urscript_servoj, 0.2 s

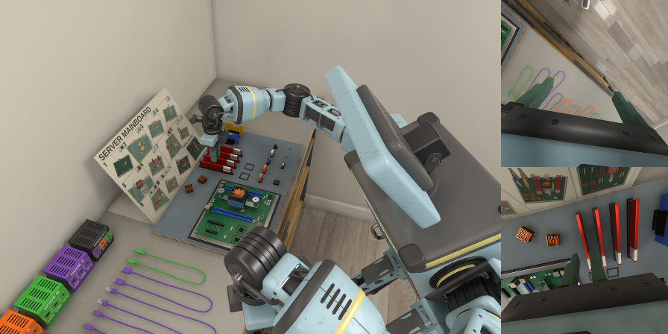R joints 118 66 -83 80 -91 96 43, 533 -500 89, -1 1 -100, -49 -87 0, 20. L joints 155 33 -102 83 119 -101 50, 526 199 300, 0 0 -100, 0 100 0, 110. Torso joints 375. Base. Camera 585 462 947, -14 -71 -69, -98 18 0
servoj([2.0667, 1.1586, -1.4509, 1.3999, -1.5877, 1.6783, 0.7561]) # right
rq_move(209) # right
servoj([2.7099, 0.5794, -1.7860, 1.4521, 2.0712, -1.7697, 0.8663]) # left
rq_move(0) # left
set_torso([0.375])
set_base([0.000, 0.000, 0.0000])

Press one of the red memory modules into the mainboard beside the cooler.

servoj([2.0244, 1.1604, -1.4587, 1.3944, -1.6026, 1.6270, 0.7473]) # right
servoj([2.7099, 0.5800, -1.7860, 1.4529, 2.0714, -1.7699, 0.8665]) # left
